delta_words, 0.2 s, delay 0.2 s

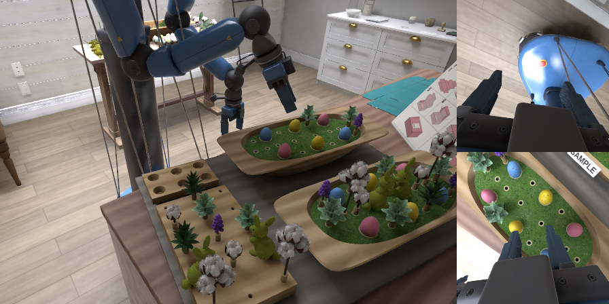R 171 351 747, 48 87 -7, -15 0 -99, 41. L 30 657 1113, 0 100 0, -59 0 -81, 94. Base. Camera 1339, 1 57 82, 100 -2 0

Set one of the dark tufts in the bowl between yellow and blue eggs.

R left 70 down 6 near 64 tipleft 1 L right 0 B500500500
